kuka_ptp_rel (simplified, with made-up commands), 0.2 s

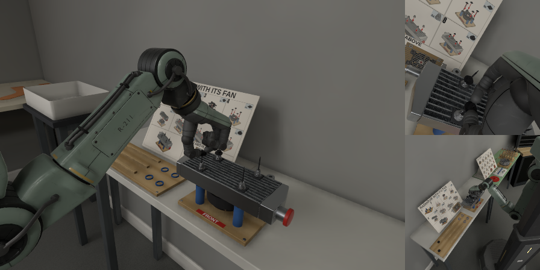R joints -50 -2 131 -4 -91 8, 360 342 147, 0 3 -100, 75 66 2, 6, tips 22 37 129, 24 70 131, 8 53 78, -13 50 69. Torso joints 735. Base. Camera 384 -228 445, -5 92 -39, 100 7 4

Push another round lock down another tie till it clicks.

PTP_REL {A1 -0.02, A2 -1.11, A3 -1.72, A4 -0.02, A5 2.81, A6 0.22}
GRIP(0.0)
SET_thumb({thumb_x 0.5, thumb_y 4.0, thumb_z -1.0})
SET_index({index_x 0.5, index_y -2.5, index_z -1.0})
SET_middle({middle_x 0.0, middle_y 0.9, middle_z -1.0})
SET_ring({ring_x 0.0, ring_y 1.2, ring_z -0.7})
